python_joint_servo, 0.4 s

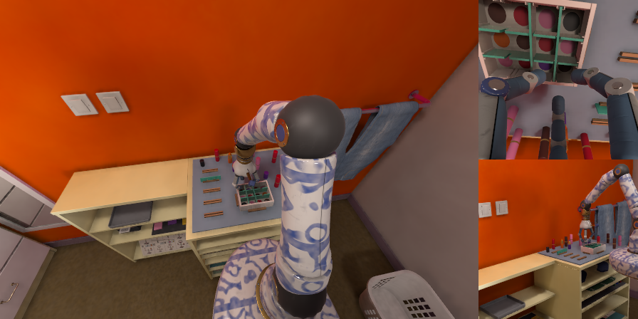R joints 3 20 10 117 -5 43 -55, 456 38 928, 0 -1 -100, 41 91 -1, 36, tips 0 -26 147, 23 13 147, -23 13 147. Torso joints 527. Base. Camera 19 137 1551, 67 -12 -73, -18 -98 0
arm.servo_j([0.050, 0.355, 0.173, 2.037, -0.095, 0.759, -0.964])
arm.gripper.move(0.036)
arm.move_thumb(0.000, -0.026, 0.147)
arm.move_index(0.023, 0.013, 0.147)
arm.move_middle(-0.023, 0.013, 0.147)
torso.move(0.527)
base.move(0.000, 0.000, 0.000)

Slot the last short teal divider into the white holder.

arm.servo_j([-0.075, 0.410, 0.123, 1.927, -0.069, 0.803, -0.606])
arm.move_index(0.022, 0.013, 0.147)
arm.move_middle(-0.022, 0.013, 0.147)
